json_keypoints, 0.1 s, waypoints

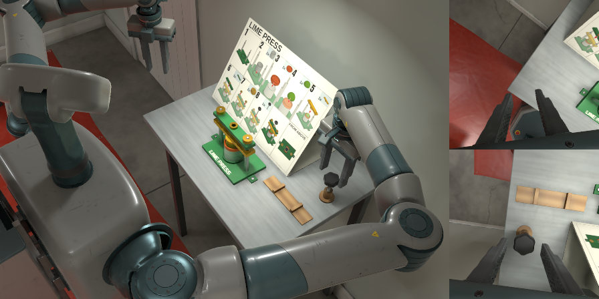R 652 -132 109, 0 0 -100, 10 99 0, 63. L 492 458 188, 0 0 -100, 61 -79 0, 43. Base. Camera -43 -534 1078, 41 51 -76, 77 -63 -1
{"right": {"points": [651.5, -132.0, 229.5, 647.2, -173.3, 109.6, 655.8, -91.1, 109.4]}, "left": {"points": [491.3, 458.3, 307.8, 510.7, 433.5, 187.9, 472.3, 482.9, 187.8]}, "base": [0.0, 0.0, 0.000]}

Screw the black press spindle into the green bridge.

{"right": {"points": [650.7, -131.9, 209.0, 647.1, -173.1, 89.0, 655.1, -90.9, 89.0]}, "left": {"points": [491.1, 458.1, 308.6, 510.5, 433.2, 188.7, 472.5, 482.9, 188.6]}, "base": [0.1, 0.5, 0.001]}
